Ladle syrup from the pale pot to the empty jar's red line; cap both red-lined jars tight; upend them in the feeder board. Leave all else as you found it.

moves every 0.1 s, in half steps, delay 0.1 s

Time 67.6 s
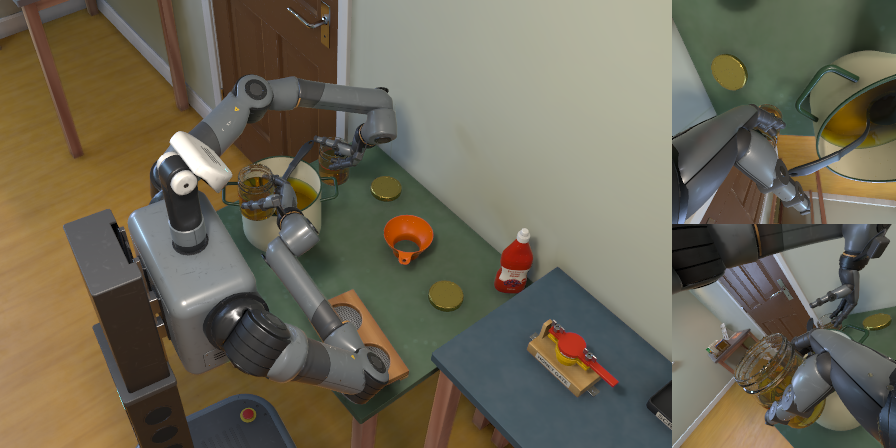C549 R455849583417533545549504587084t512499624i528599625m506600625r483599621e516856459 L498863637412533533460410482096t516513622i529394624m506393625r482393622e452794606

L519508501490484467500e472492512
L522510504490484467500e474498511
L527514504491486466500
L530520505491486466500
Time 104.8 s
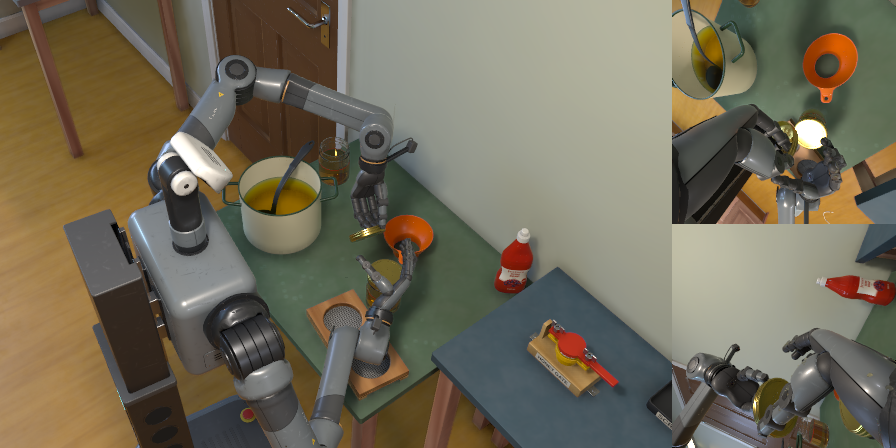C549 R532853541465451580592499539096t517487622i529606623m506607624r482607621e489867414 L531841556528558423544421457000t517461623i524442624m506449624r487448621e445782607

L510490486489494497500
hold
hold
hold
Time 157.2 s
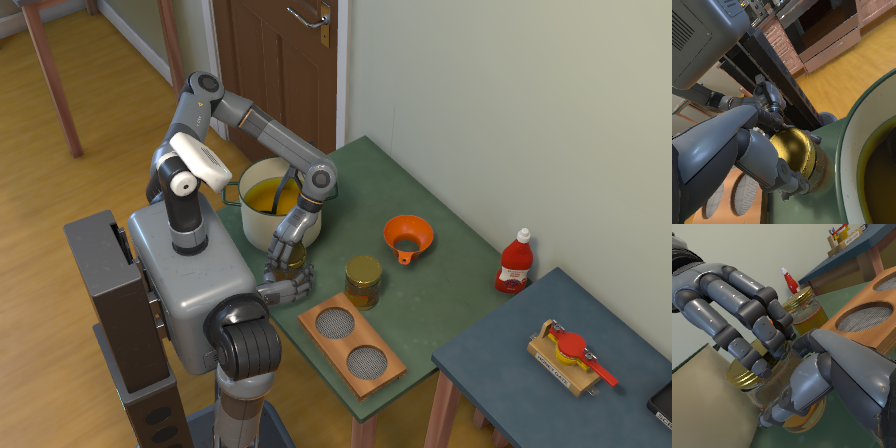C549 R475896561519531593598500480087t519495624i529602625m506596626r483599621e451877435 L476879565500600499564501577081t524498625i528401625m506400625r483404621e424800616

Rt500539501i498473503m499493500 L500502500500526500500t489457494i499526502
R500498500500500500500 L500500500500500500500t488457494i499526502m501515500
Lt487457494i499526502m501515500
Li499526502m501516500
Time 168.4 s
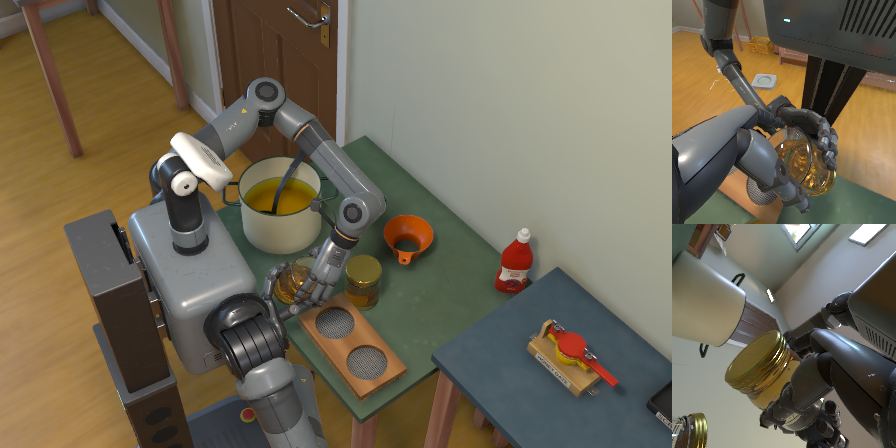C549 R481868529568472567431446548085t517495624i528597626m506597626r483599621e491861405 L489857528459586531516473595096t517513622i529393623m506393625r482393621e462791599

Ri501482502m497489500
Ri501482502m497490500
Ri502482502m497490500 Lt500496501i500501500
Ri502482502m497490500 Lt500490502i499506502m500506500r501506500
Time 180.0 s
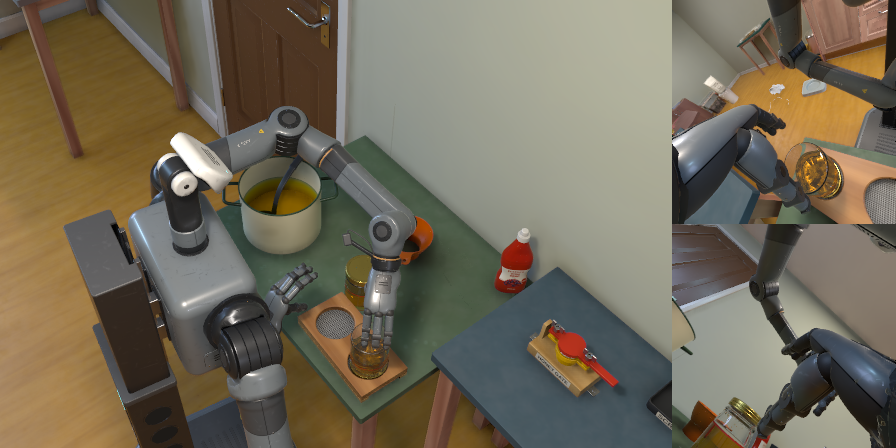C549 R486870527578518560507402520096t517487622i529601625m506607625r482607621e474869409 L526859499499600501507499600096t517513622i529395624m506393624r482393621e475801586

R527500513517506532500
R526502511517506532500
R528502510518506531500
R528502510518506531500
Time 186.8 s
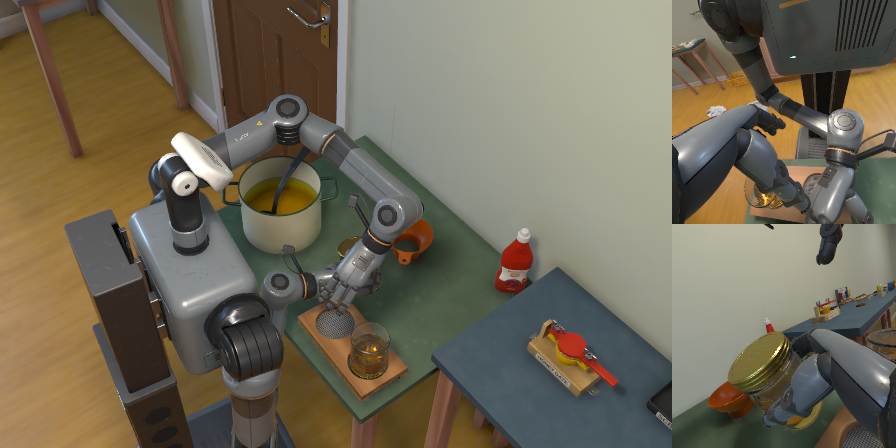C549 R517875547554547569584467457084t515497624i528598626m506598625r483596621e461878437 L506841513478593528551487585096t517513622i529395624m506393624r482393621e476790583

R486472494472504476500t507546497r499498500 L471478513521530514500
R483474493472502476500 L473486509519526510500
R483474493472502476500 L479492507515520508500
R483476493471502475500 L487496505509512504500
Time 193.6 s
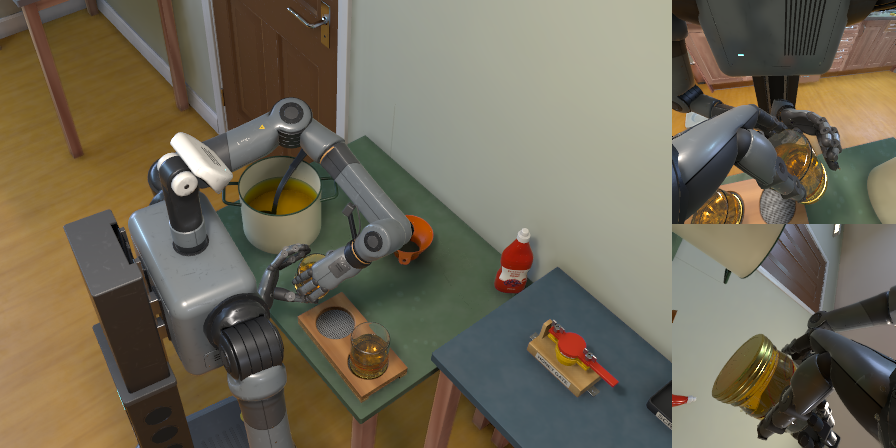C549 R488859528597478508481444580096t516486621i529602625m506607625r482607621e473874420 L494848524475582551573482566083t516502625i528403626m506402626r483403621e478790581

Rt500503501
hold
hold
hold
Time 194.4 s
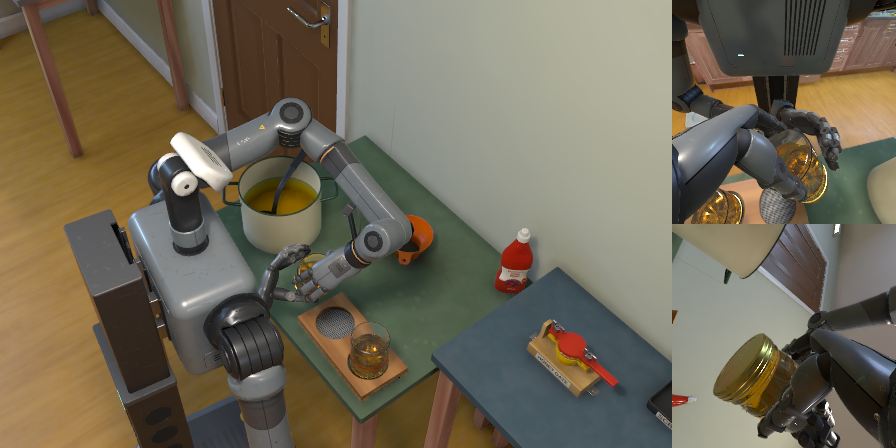C549 R488859528597478508481444581096t517487622i529602625m506607625r482607621e473874420 L494848524475582551573482566083t517502625i528403626m506402626r483403621e478790581

hold
hold
Rt501503501
hold
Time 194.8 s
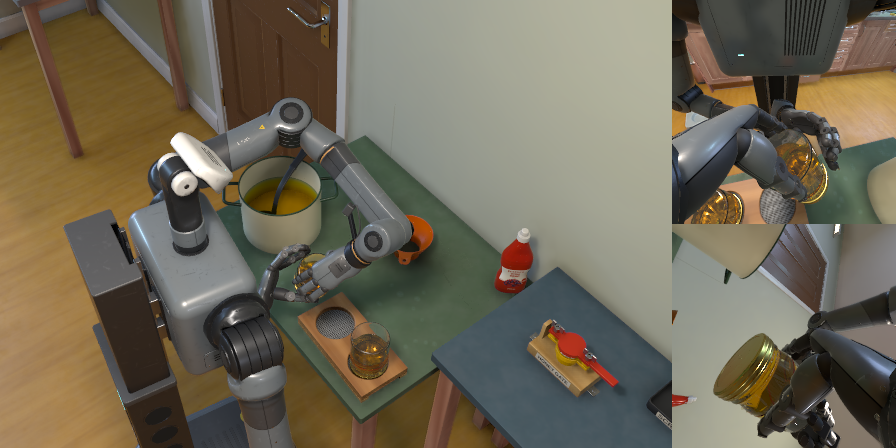C549 R488859528597478508481444581096t517487622i529602625m506607625r482607621e473874420 L494848524475582551573482566083t517502625i528403626m506402626r483403621e478790581

Rt501504501
hold
hold
hold
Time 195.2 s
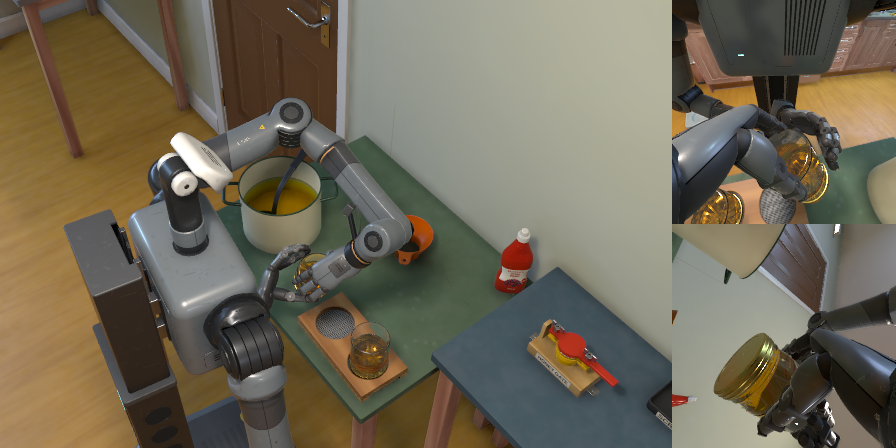C549 R488859528597478508481444581096t517488622i529602625m506607625r482607621e473874420 L494848524475582551573482566083t517502625i528403626m506402626r483403621e478790581

Rt500504500 Lt506458499m499511500
hold
hold
hold
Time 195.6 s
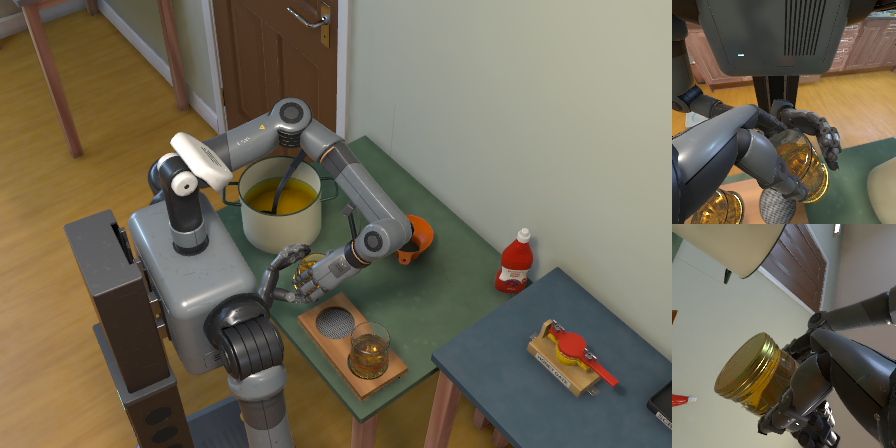C549 R488859528597478508481444581096t517490622i529602625m506607625r482607621e473874420 L494848524475582551573482566083t517502625i528403626m506403626r483403621e478790581

hold
hold
hold
hold
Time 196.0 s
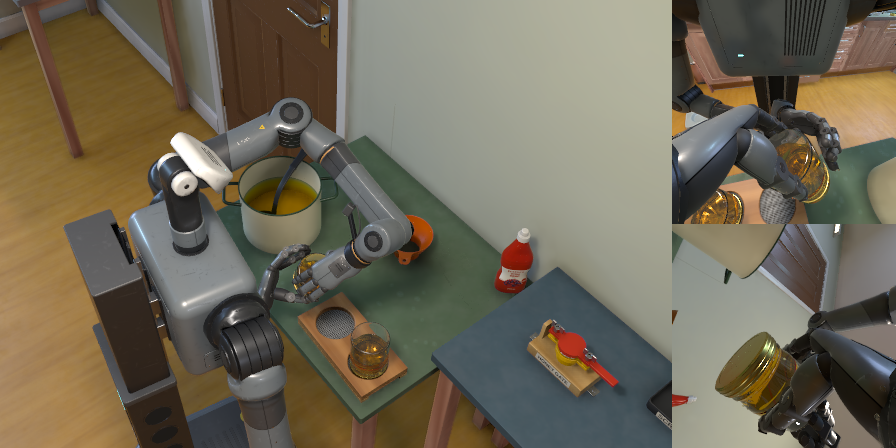C549 R488859528597478508481444581096t517490622i529602625m506607625r482607621e473874420 L494848524475582551573482566083t518502625i528403626m506403626r483403621e478790581

hold
hold
Lt504459499i498525502m499511500
hold
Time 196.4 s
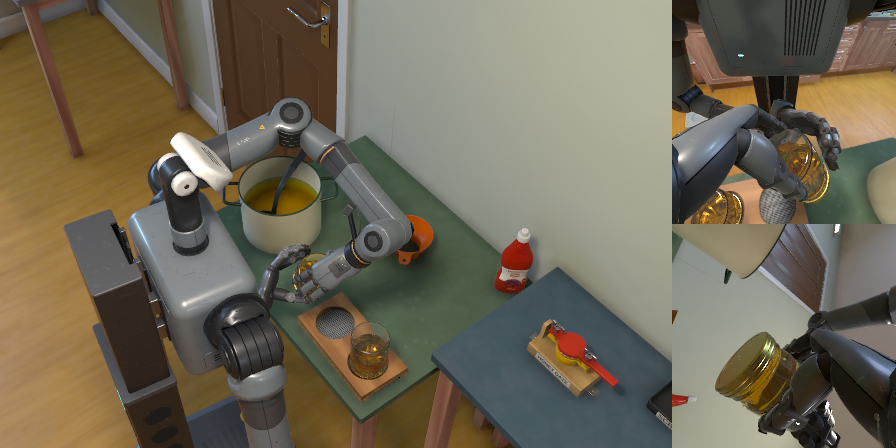C549 R488859528597478508481444581096t517490622i529602625m506607625r482607621e473874420 L494848524475582551573482566083t518502625i528403626m506403626r483403621e478790581

hold
hold
hold
hold
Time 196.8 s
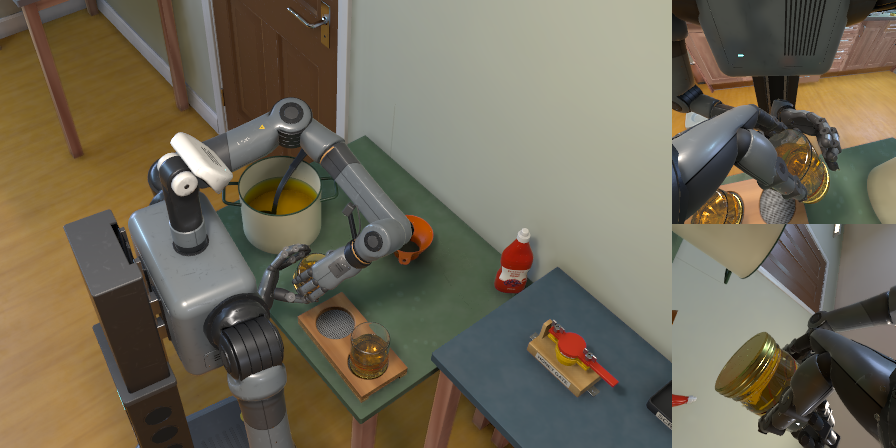C549 R488859528597478508481444581096t517490622i529602625m506607625r482607621e473874420 L494848524475582551573482566083t517502625i528403626m506403626r483403621e478790581

hold
hold
hold
hold
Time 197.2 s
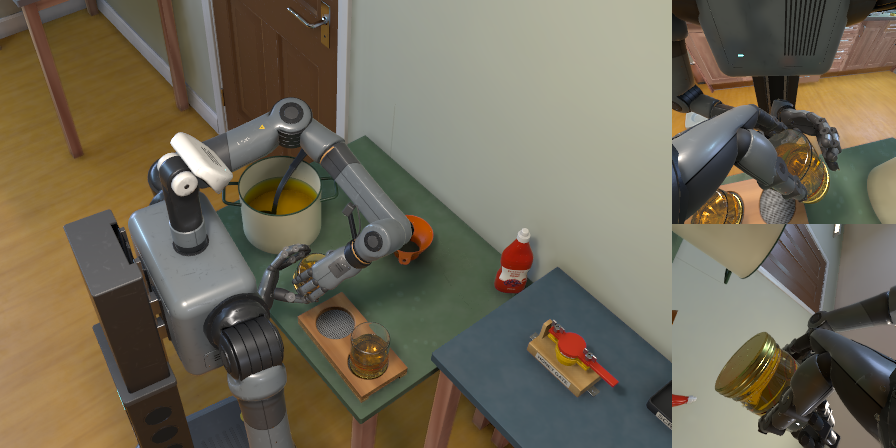C549 R488859528597478508481444581096t517490622i529602625m506607625r482607621e473874420 L494848524475582551573482566083t517502625i528403626m506403626r483403621e478790581

hold
R496498500 Li498525502m499511500
R479498495 Li498525502m499511500
R459498490 Li498525502m499511500
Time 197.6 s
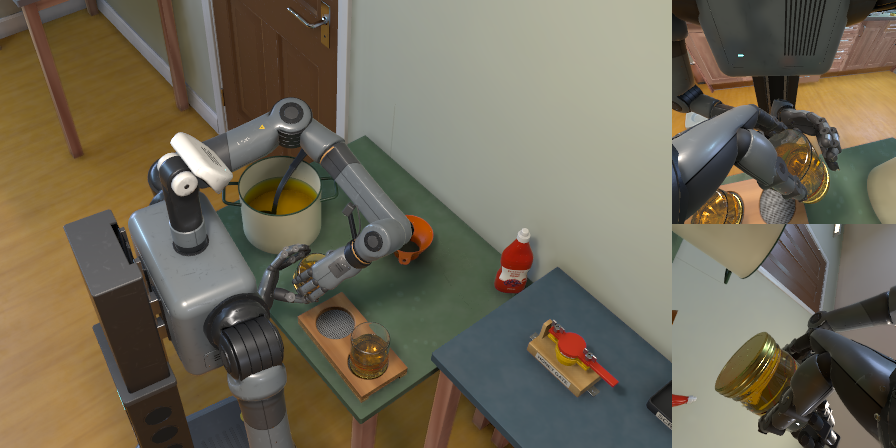C549 R488859528597478508481444581096t517490622i529602625m506607625r482607621e473874420 L494848524475582551573482566083t517502625i528403626m506403626r483403621e478790581

R443498487 Li498525502m499511500
R436496486t500500501 Li498525502m499511500
R442496485t500496500 L502498499499500498500i499523502m499512500
R453498488 L505504502495500496500t506461498i499518500m499518499r500501500
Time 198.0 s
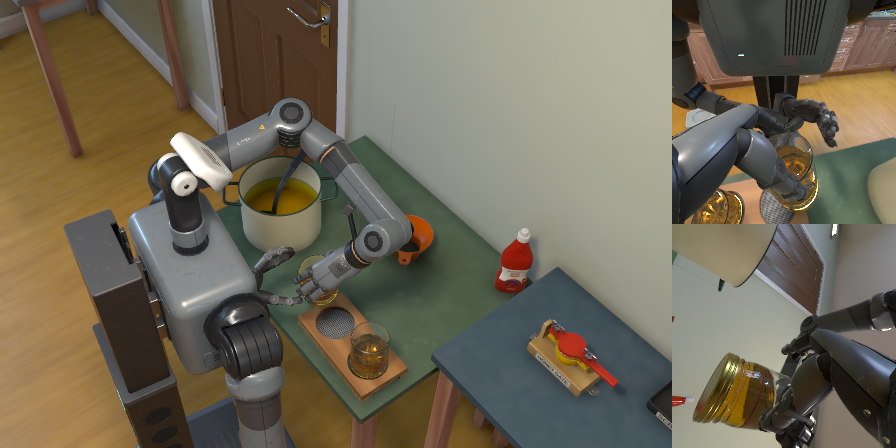C549 R477859526597478508481444581096t517491622i529602625m506607625r482607621e468874419 L494848523475582551573482566079t516499625i528408627m506400626r483403621e478790581

R474500493 L509516504487500493500t501471491i500509495m500515497r501508501
Rt500499500 L513528507479500491500t496510499i500498497m500516499r502523501
R500500500 L518534509476498488500t496522501i501490497m500506500r502517500
L513524507482498491500t497529503i501485499m500496501r501507499
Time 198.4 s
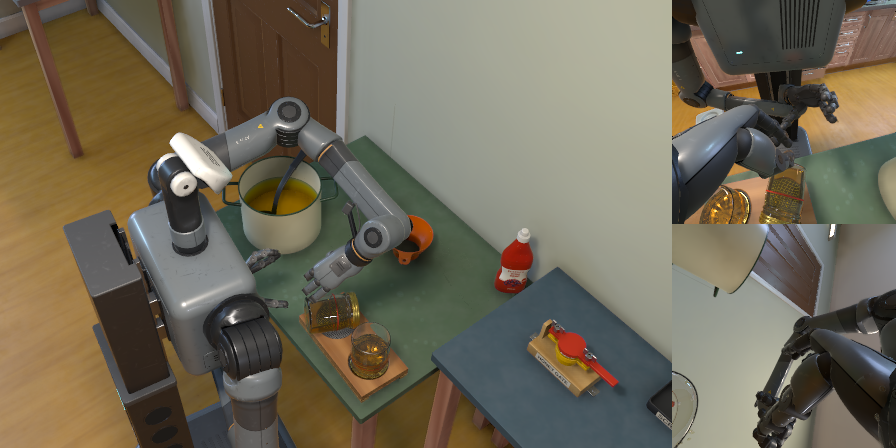C549 R471859524597478508481444581096t517487622i529602625m506607625r482607621e465874419 L496852524479588543572484568015t520459621i525433626m506422624r484412622e476792584

Lt499523500i501485499m500487500r499492499
Lt499520500i501485500m500484500r499486500
Li501489500
L500500500t500507500
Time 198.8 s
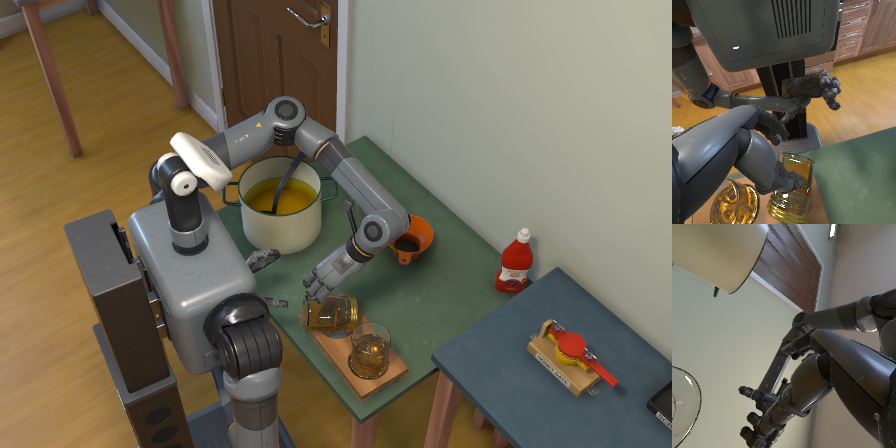C549 R471859524597478508481444581096t517487622i529602625m506607625r482607621e465874419 L498855525482592536571487569062t517492624i527413625m506413625r484413621e474795587

hold
B493500497
B480500492
B465500486
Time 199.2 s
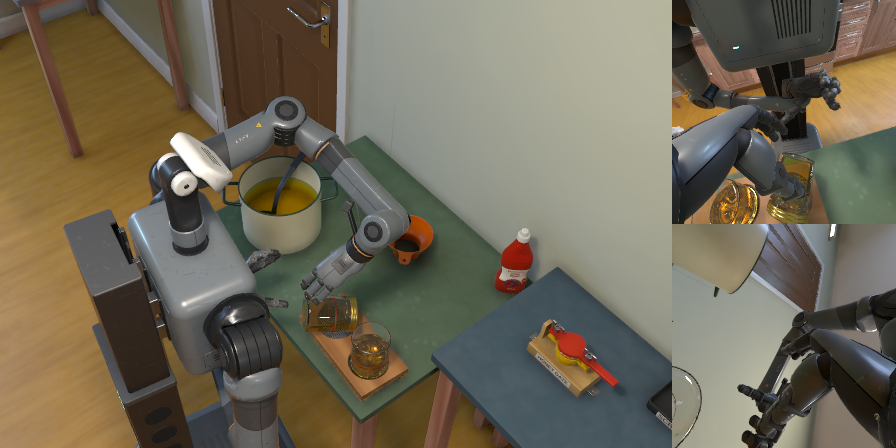C549 R471859524597479508481444581096t517487622i529602625m506607625r482607621e464874418 L498855524482591536571487569075t517499624i528408625m506408625r483407621e473795586

B453501482
B445501479
B441501478
B443501479
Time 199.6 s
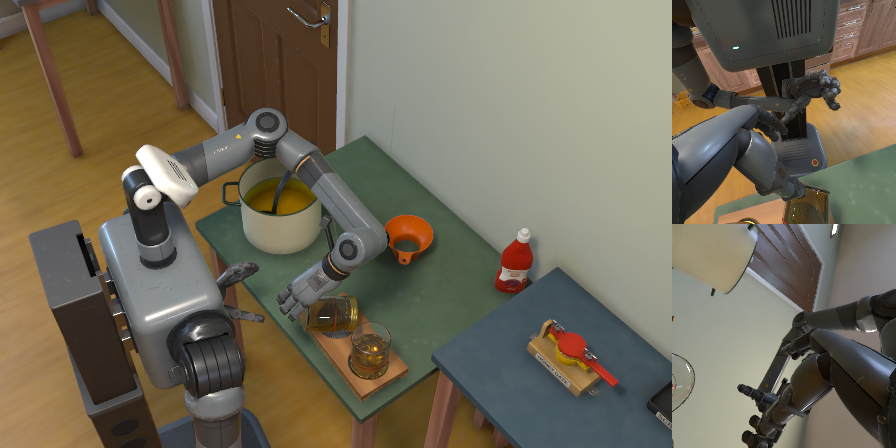C549 R456859512598478503485444581096t517487622i529602625m506607625r482607621e444874408 L482855512484591537575487565075t517499624i528408625m506408625r483407621e462795575

B449501480
B459501484
B471500489
B486500496
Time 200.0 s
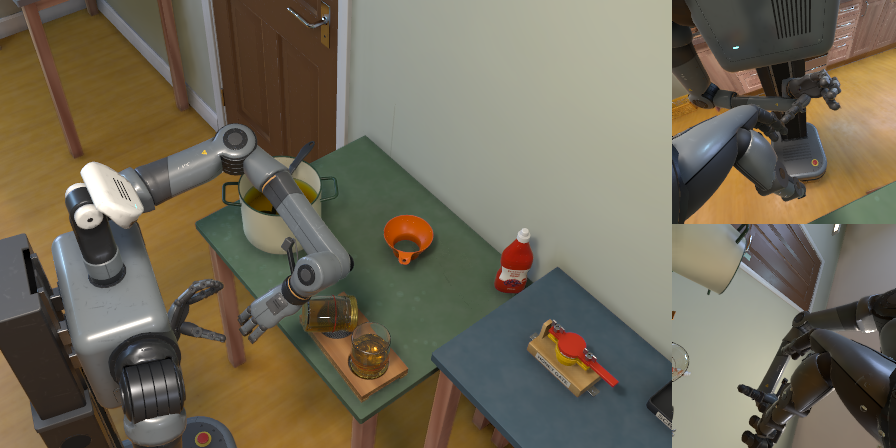C549 R437858500598478497490444582096t517487622i529602625m506607625r482607621e419874397 L464855498486591538578486561075t517499624i528408625m506408625r483407621e448795562

hold
hold
hold
hold
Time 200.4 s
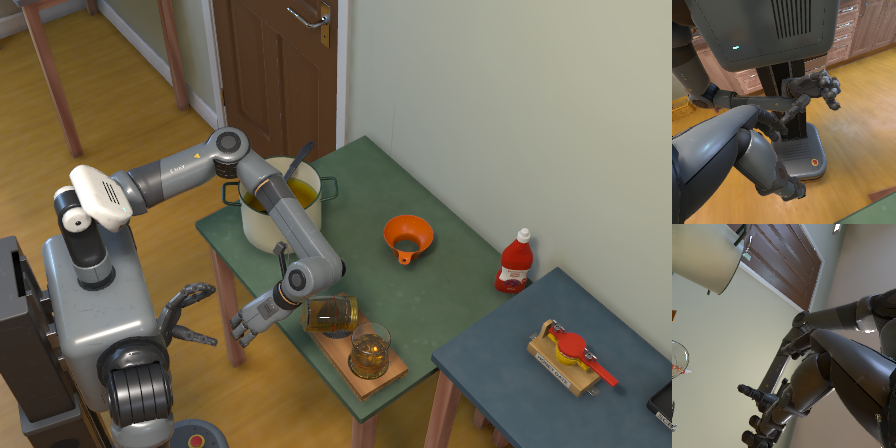C549 R435859499598479496491444582096t517487622i529602625m506607625r482607621e415874395 L461855496486591538579487560075t517499624i528408625m506408625r483407621e445795561

hold
hold
hold
hold
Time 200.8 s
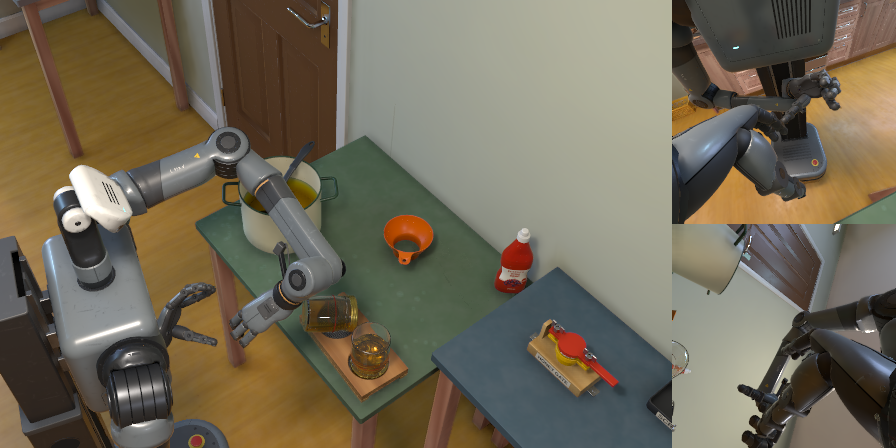C549 R434858499598478496491444582096t517487622i529602625m506607625r482607621e415874395 L461855496486591538579487560075t517499624i528408625m506408625r483407621e445795561

hold
R527504504500492504500 L483476498500496500500m500501500r500502500
R558508512498482510500 L466450495500490500500t500494500i499506500m500507500r501507500
R582508518497476515500 L452430491500484500500t500489500i499511500m500512500r501512500
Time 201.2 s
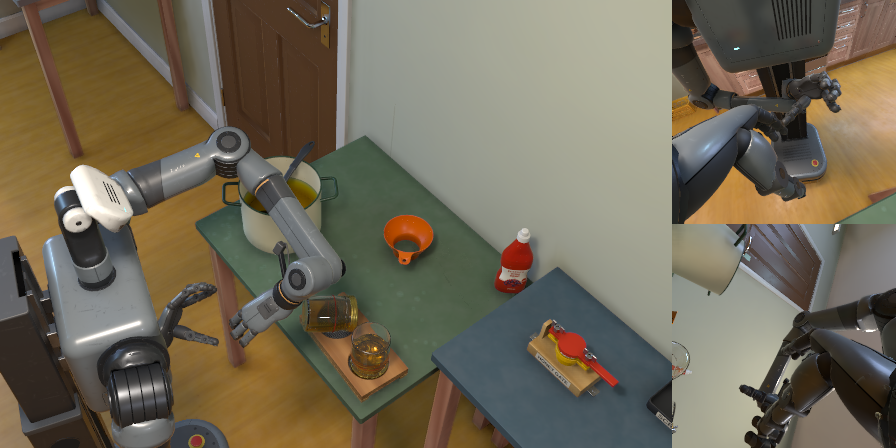C549 R437859499598480498490444582096t517487622i529602625m506607625r482607621e417874394 L460853496486591538578487561075t517499624i528408625m506408625r483408621e445794561

R592510520493474522500 L442420485500480500500t500489500i499510500m500512500r501511500
R594508521491476525500 L437420479500476500500t500491500i500504500m500505500r500505500
R592506520489478526500 L438422472501474502500t500497500i500504500m500503500r500503500
R585506521485480528500 L445426463501470502500t500498500
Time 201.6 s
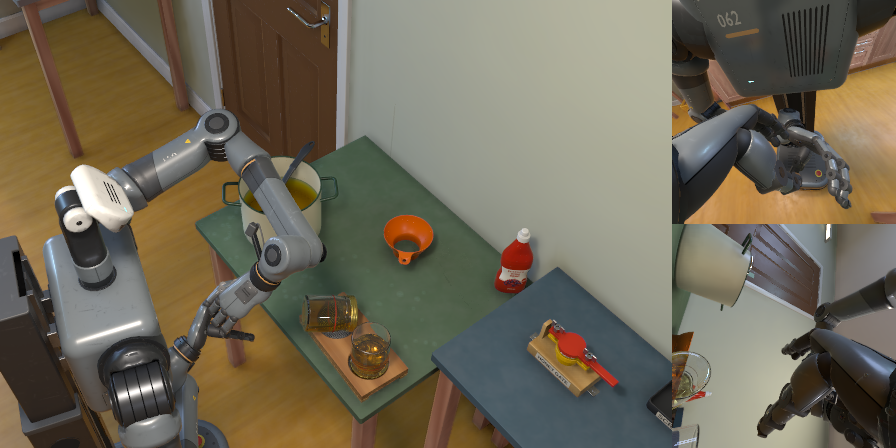C549 R456861504598494517483446582096t517487622i529602625m506607625r482607621e430870389 L448837492482592535569486571052t517488624i527418625m506420625r484420621e439786567

R581506521484482531500 L456434460501470502500i500502500m500502500
R573504518485484532500 L473450462501472502500t501489498i500506499m500504499
R566502518484486531500 L490466467500476500500t500498500i500502500m500501500
R561502518484488531500 L500482482500486500500t500501500i500499500m500499500
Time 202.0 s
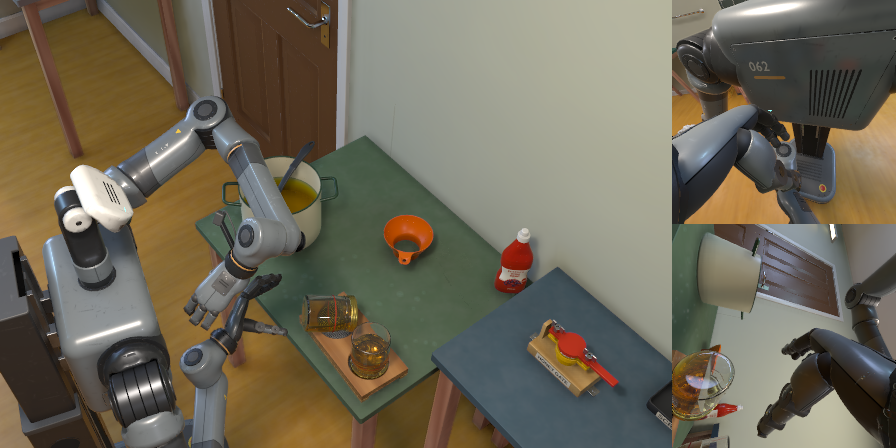C549 R473863509594518529483451585096t517487622i529602625m506607625r482607621e438867385 L438823484474591531552486584045t517484624i526422625m506422625r485421621e436779568

R558502517485488532500e538492512 L502494495i500498500
R553502515484490533500e562480511
R549502515484490533500e576468512
R541504514484490533500e582460511
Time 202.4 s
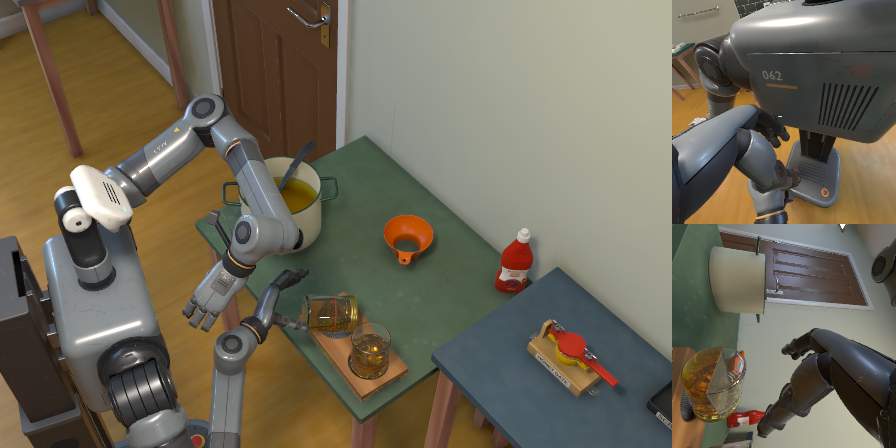C549 R485864513584543534486457589096t517487622i529602625m506607625r482607621e446865387 L438820481472591529547486587046t517484624i526422625m506422625r485421621e436778568

R538504512484490533500
R533504512484490533500
R531504511484492533500
R526506511485492535500 L500500500
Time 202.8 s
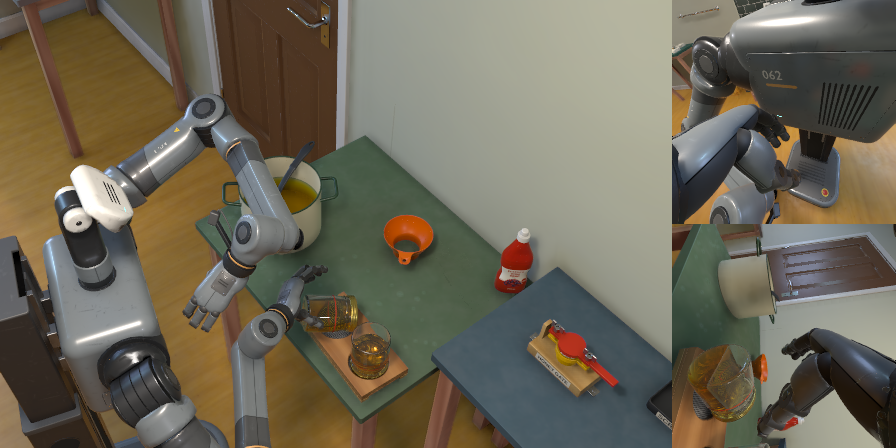C549 R493866516568565533488466593096t517487622i529602625m506607625r482607621e464855389 L438821481472591529547486587046t517485624i526422625m506422625r485421621e436778568

R523504510485490535500
R521506509486492534500
R518506509486492534500
R514508509486490534500
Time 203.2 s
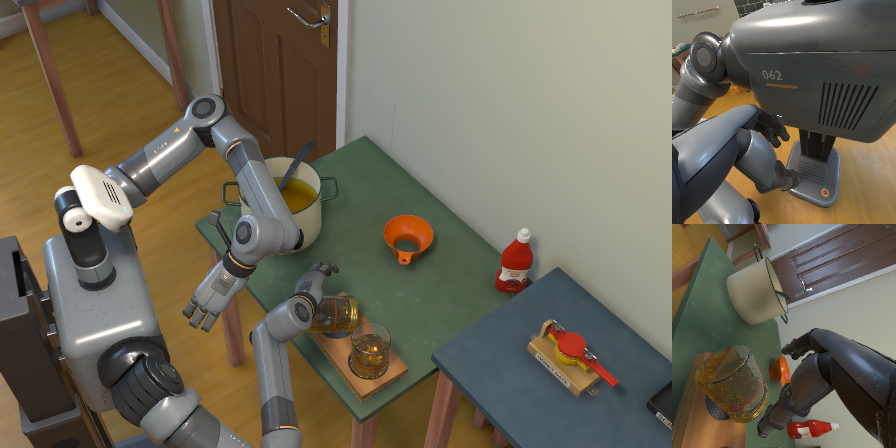C549 R497868518548583528489474596096t517487622i529602625m506607625r482607621e477842392 L438821481472591529547486587046t517485624i526422625m506422625r485421621e436778568

R511506508485490532500
R507506505486492530500
R506504503490494523500
R504502503496498513500
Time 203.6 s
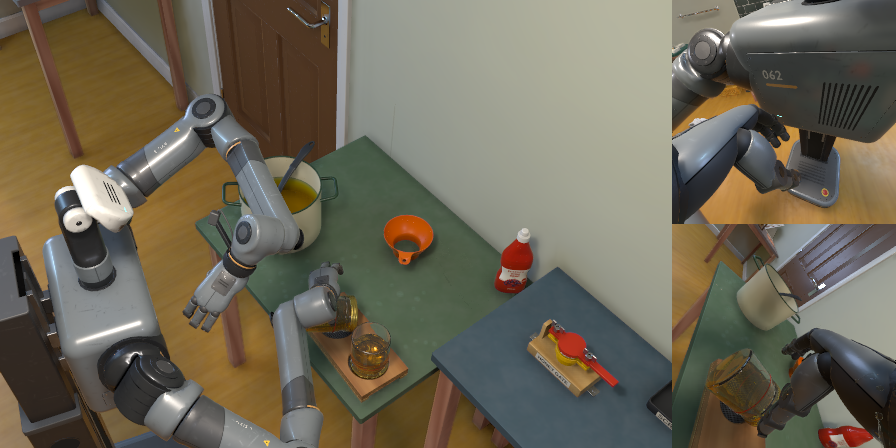C549 R499870520525594521487481597096t517487622i529602625m506607625r482607621e485830397 L438821481472591529547486587046t517485624i526422625m506422625r485421621e436778568

R500500500498500505500
hold
hold
R496516505501502502500
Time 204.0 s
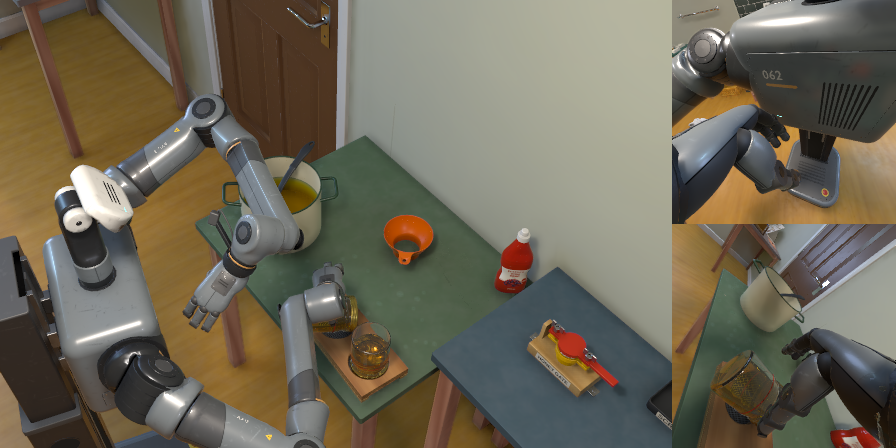C549 R499870520519596519487483598096t517487622i529602625m506607625r482607621e486827398 L438821481472591529547486587046t517485624i526422625m506422625r485421621e436778568

R494534510
R490550512499502503500
R489560513499502503500
R490560512501502502500
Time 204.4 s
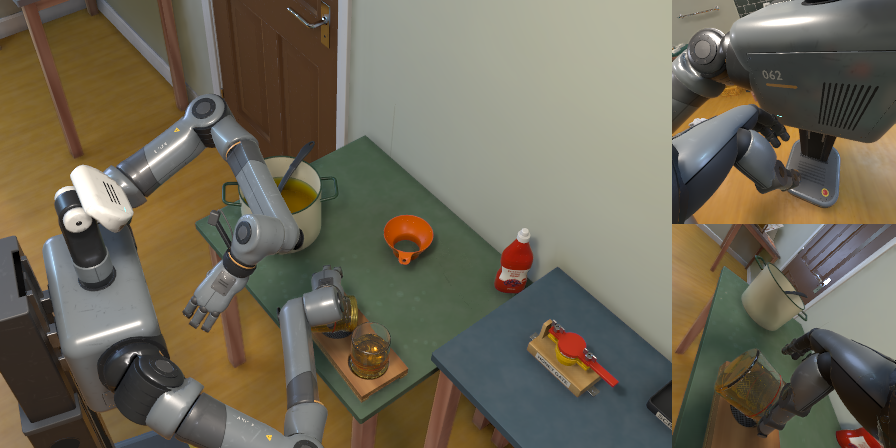C549 R498876522518597519489483598096t517487622i529602625m506607625r482607621e485832400 L438821481472591529547486587046t517485624i526422625m506422625r485421621e436778568

R489556510
R490544507
R493530504
R498516501
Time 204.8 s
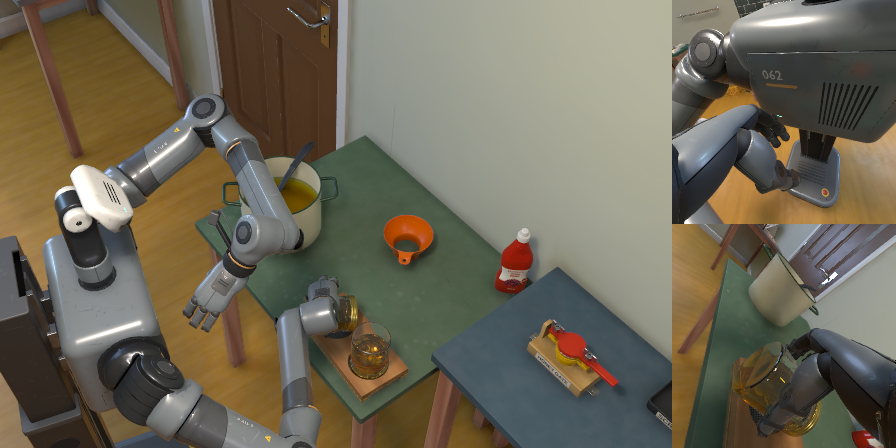C549 R496888524517597519490482598096t517487622i529602625m506607625r482607621e482839402 L438821481472591529547486587046t517485624i526422625m506422625r485421621e436778568

Ri500504499
Ri500504499
Ri500504499
Rt500502501i500498501m500497500r500497500
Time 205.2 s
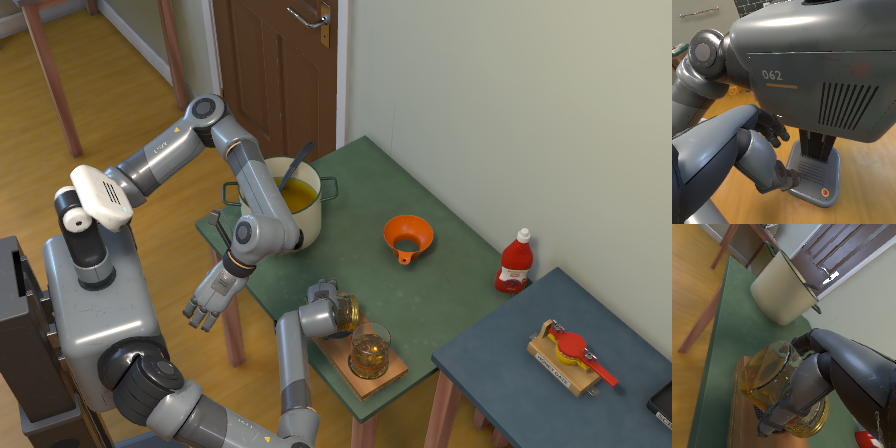C549 R496890524517597519490482598096t517487622i529606624m506607625r482607621e482840402 L438821481472591529547486587046t517485624i526422625m506422625r485421621e436778568

Rt500508502i499491502m500492500r501491500
Rt500512501i499490501m500488500r501489499
R499500498t500503501i500497501m500501500r501494499
Rt500520505i500493503m500500501
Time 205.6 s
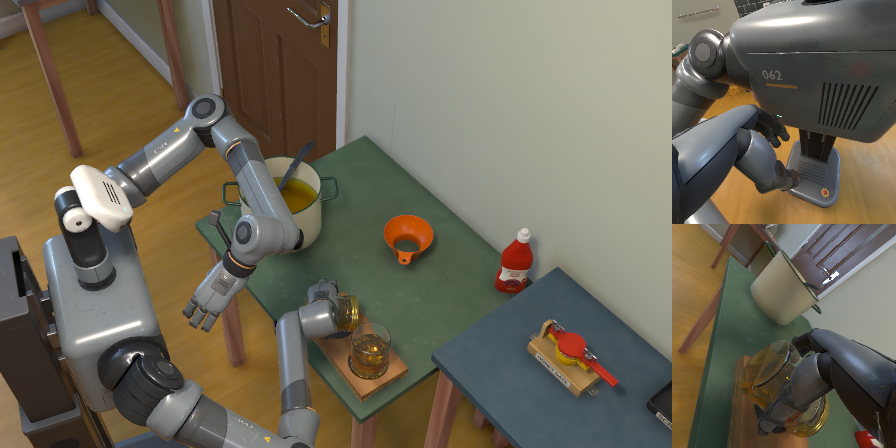C549 R496890524517597519490483598095t517488622i529600625m506599625r483599621e482840402 L438821481472591529547486587046t517485624i526422625m506422625r485421621e436778568

R500500500498500501500t501538506i499482504m500493501r500496501
Rt501549501i498471504m500487501r500495501
Ri498470503m500488500r500493501
Rt502544499i498469502m500487500r501491501
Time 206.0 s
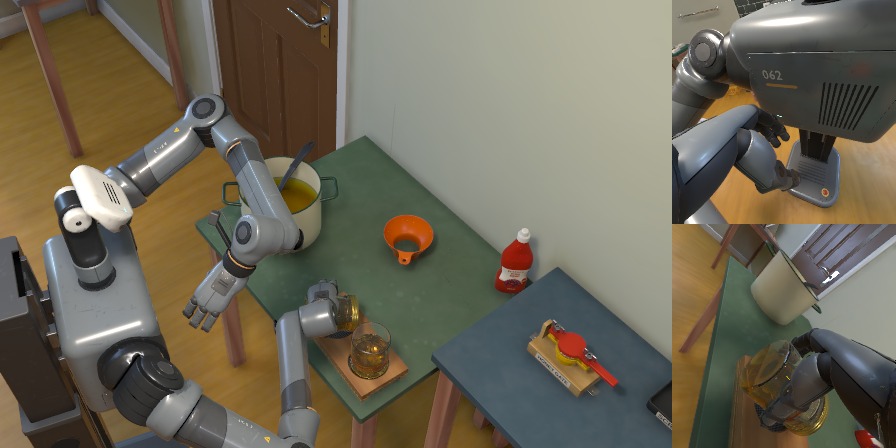C549 R496890523517597518490483598087t516497625i529602625m506600625r483597621e482840402 L438821481472591529547486587046t517485624i526422625m506422625r485421621e436778568

R500502500t503543499i498470502
Rt504544499i498473502
hold
R499494498
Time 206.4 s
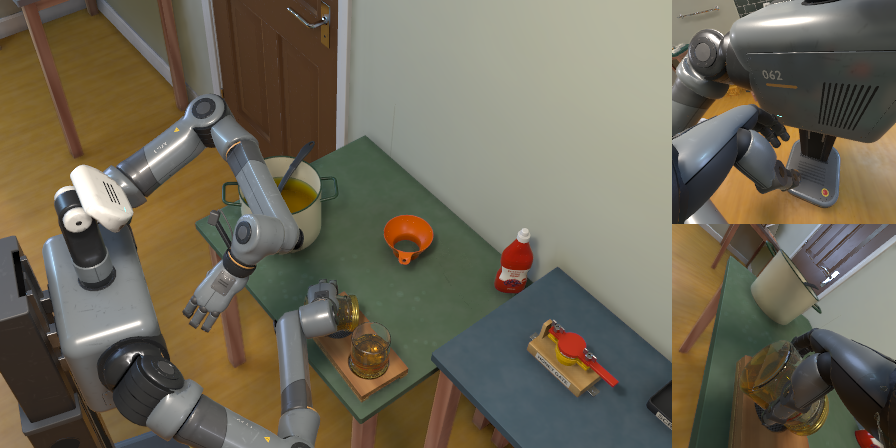C549 R496890524517597518490483598085t516497625i528599625m506599625r483596621e482840402 L438821481472591529547486587046t517485624i526422625m506422625r485421621e436778568

R500484500
R501470502
R501456502
R500454500
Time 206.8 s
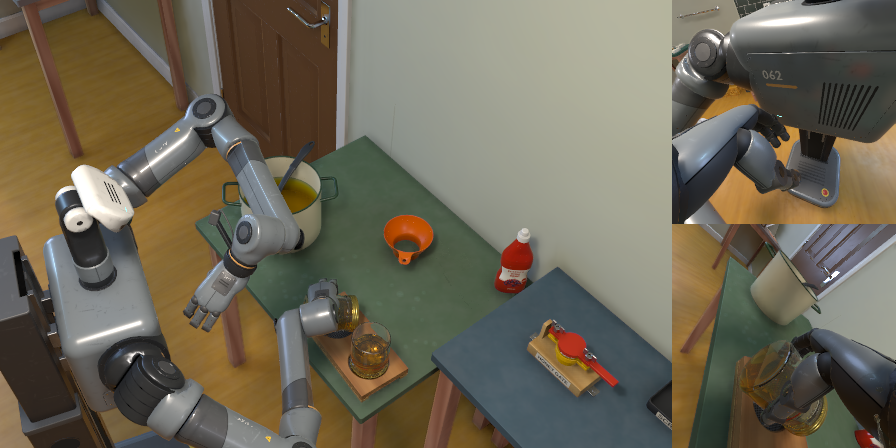C549 R496888523516597518490484598085t517497625i528599625m506598625r483596621e483839402 L438821482472591529547486587046t517485624i526422625m506422625r485421621e436778568

R498454501
R500470500
hold
hold
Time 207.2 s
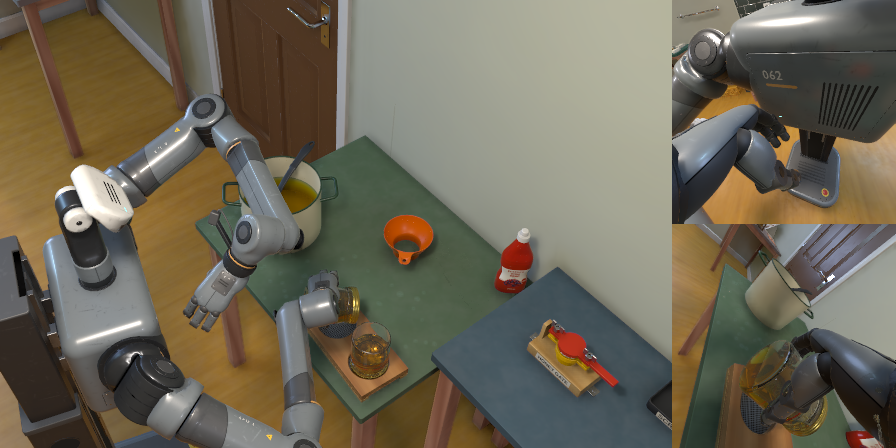C549 R496880523516597518490483598085t517497625i528599625m506598625r483595621e484835402 L438821481472591529547486587046t517485624i526422625m506422625r485421621e436778568

hold
R496490502502508504500
R496488505502518508500
R497486506500526513500
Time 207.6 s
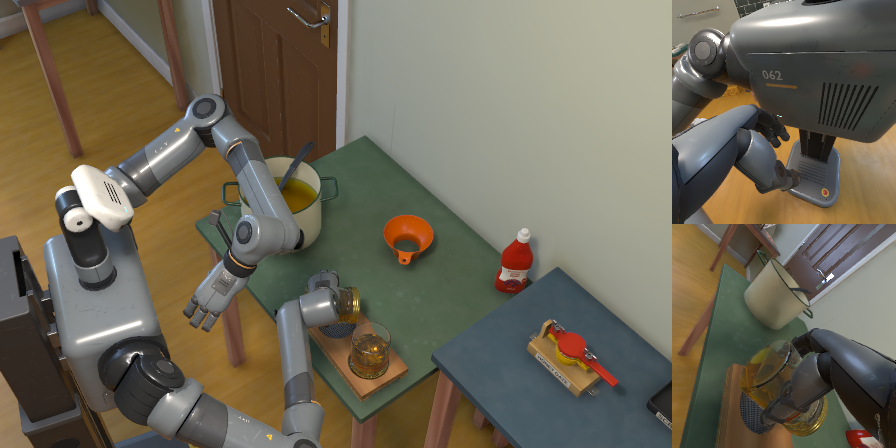C549 R496880524516597518492483598085t517497625i528599625m506598625r483595621e484836402 L438821481472591529547486587046t517485624i526422625m506422625r485421621e436778568

R497486508502530517500e494516510
R499486507503532519500
R500486504503532519500
R499488503505532518500
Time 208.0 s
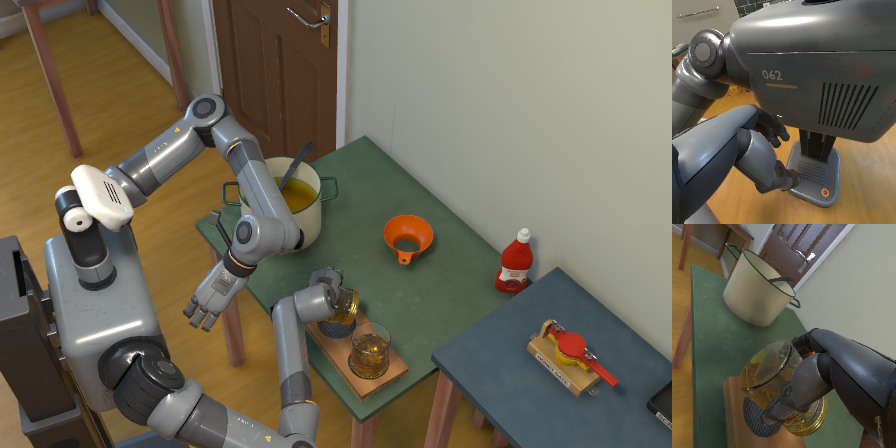C549 R496878525507598517516483597085t517497625i528599625m506598625r483595621e482840403 L438821482472591529547486587046t517485624i526422625m506422625r485421621e436778568

R499488503507532517500t503543499i498473502r500492500
R499490503507530517500
R502488504507530517500
R501490502508532516500
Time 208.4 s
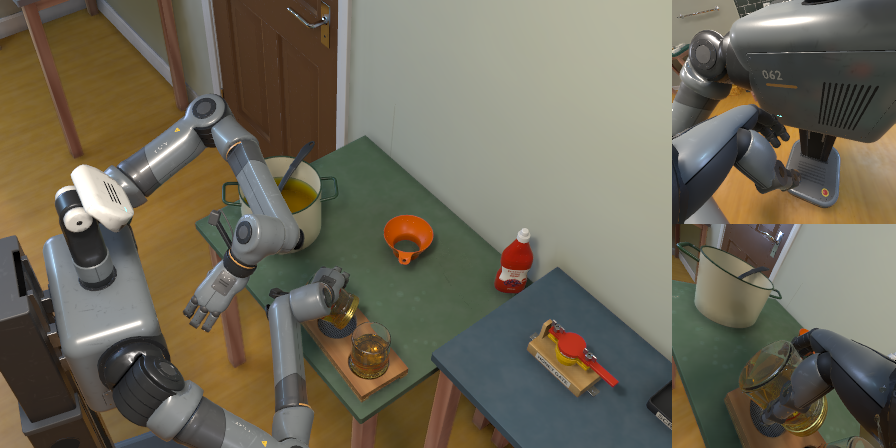C549 R495876526497598520541483590085t517497625i528599625m506598625r483595621e479846404 L438821481472591529547486587046t517485624i526422625m506422625r485421621e436778568

R503490501510532515500
R500492500510532515500
R502490499510532515500
R500492500512530514500t503543499i499474502r500492501
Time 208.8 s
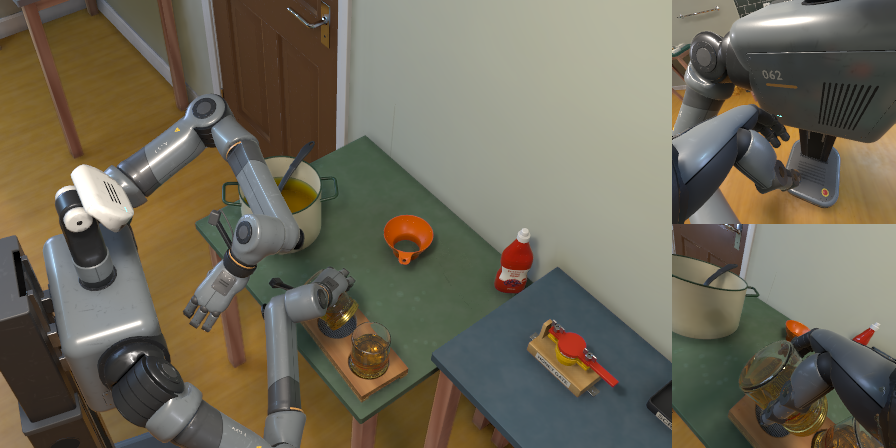C549 R496875527490595528563484576085t517497625i528598625m506598625r483595621e474852405 L438821481472591529547486587046t517485624i526422625m506422625r485421621e436778568

R502492499513532511500
R502494499513532511500
R502492499514532510500i499474502r499493500e471528506
R501492497514530510500i499474502r499493500
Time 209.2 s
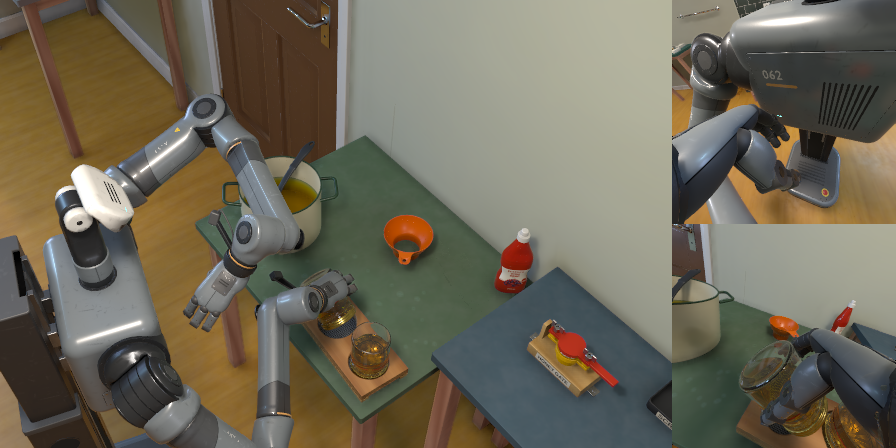C549 R496874527488591540581485557085t517497625i528598625m506598625r483595622e467859407 L438821481472591529547486587046t517485624i526422625m506422625r485421621e436778568

R501494497516530510500i499474502r499493500
R501496497516532510500t503542499i499474502r499492501
R501496497516532510500i499474502r499492501
R501496497517532507500i499474502r499492501
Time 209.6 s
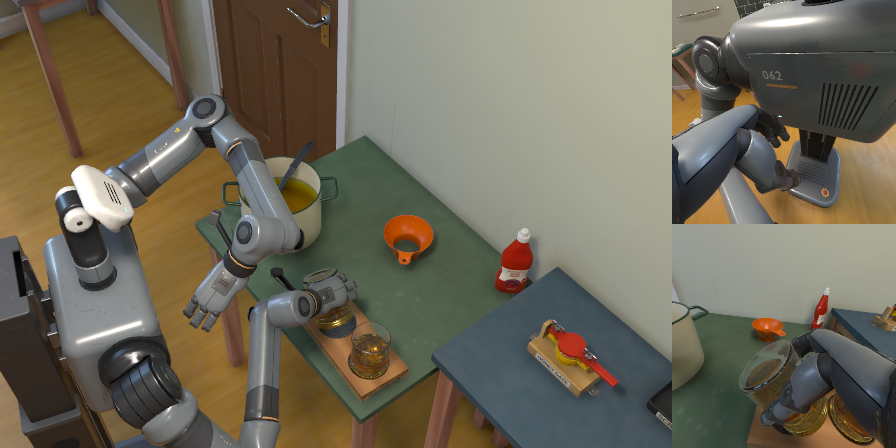C549 R497874527492585553593487535085t516497624i528598625m506598625r483595621e459866408 L438821481472591529547486587046t517485624i526422625m506422625r485421621e436778568

R501498497518532504500i499474502r499493500
R499498498518532504500i499474502r499493500
R499496498518530504500i499474502r499492501e456520516
R498498496519530501500t504542500i499474502m499488500r499492501
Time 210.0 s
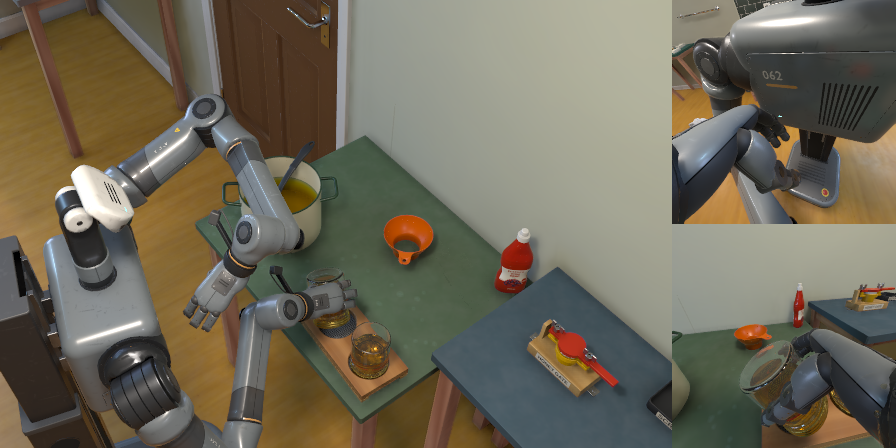C549 R498874527502576565599489510085t516497624i528598625m506598625r483595621e449872412 L438821481472591529547486587046t517485624i526422625m506422625r485421621e436778568

R500500496519532501500i499474502m499488500r499492501
R500500496519532501500i499474502m499488500r499493501
R501500497520532499500t505542500i499474502m499488500r499493501e461512520
R499500498519532497500i499475502m499488500r499493500e474508516
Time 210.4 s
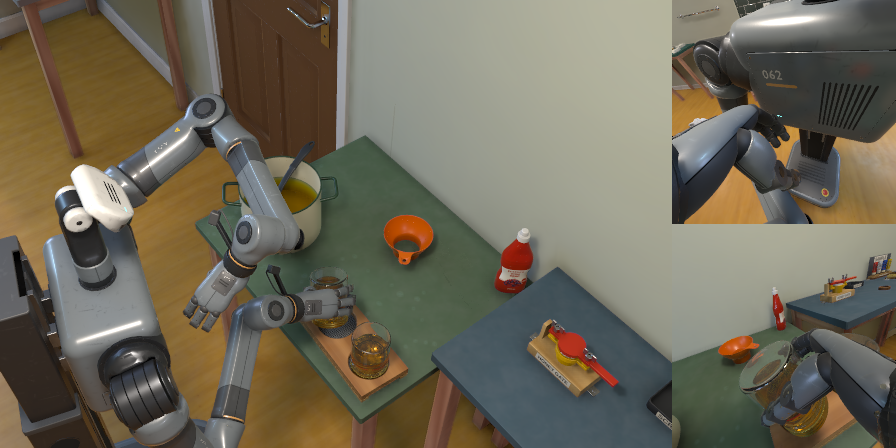C549 R499874527517567573598492485085t516497624i528598625m506598625r483595622e439876415 L438821481472591529547486587046t517485624i526422625m506422625r485421621e436778568

R499502498519532497500i499475502m499488500r499493500e498502510
R499502498519530497500i499475502m499488500r499493500e519496506
R500502496520530494500i499475502m499488500r499492501e513498511
R500502496519532493500i499475502m499488500r499492501
